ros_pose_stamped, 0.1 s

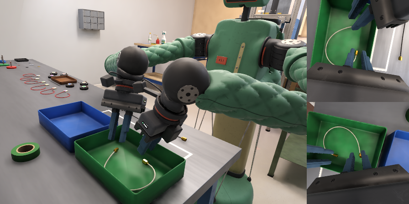R 940 68 54, 39 20 -90, 45 -89 0, 21. L 915 156 55, -1 -43 -90, -100 2 0, 21. Camera 1227 453 329, -69 -64 -34, -69 72 7
right_pose: {position: {x: 0.9397, y: 0.0679, z: 0.0540}, orientation: {x: -0.948, y: -0.224, z: -0.219, w: 0.052}}
right_gripper: {position: 0.0210}
left_pose: {position: {x: 0.9148, y: 0.1559, z: 0.0546}, orientation: {x: 0.682, y: -0.697, z: 0.156, w: 0.157}}
left_gripper: {position: 0.0210}

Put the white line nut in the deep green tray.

right_pose: {position: {x: 0.9362, y: 0.0662, z: 0.0955}, orientation: {x: -0.948, y: -0.224, z: -0.219, w: 0.053}}
left_pose: {position: {x: 0.9116, y: 0.1586, z: 0.0960}, orientation: {x: 0.683, y: -0.697, z: 0.156, w: 0.156}}
